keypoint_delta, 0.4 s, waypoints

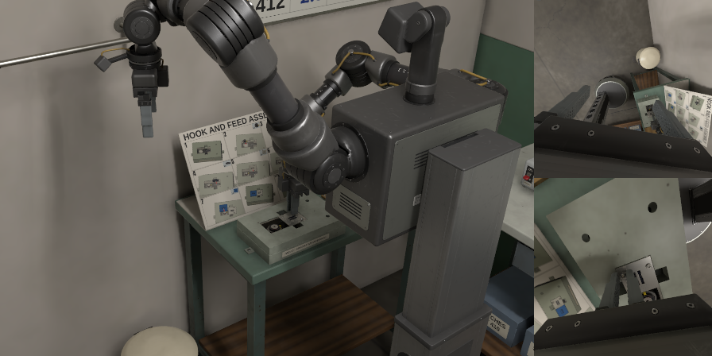R 95 1102 1659, 0 100 0, 43 0 -90, 14. L -236 622 1269, 0 100 0, -9 0 100, 110. Base. Camera 1169, 1 52 86, 100 -2 0

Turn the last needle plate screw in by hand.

R500499500481500476518500524 L500500500499500499502500500 B500500500
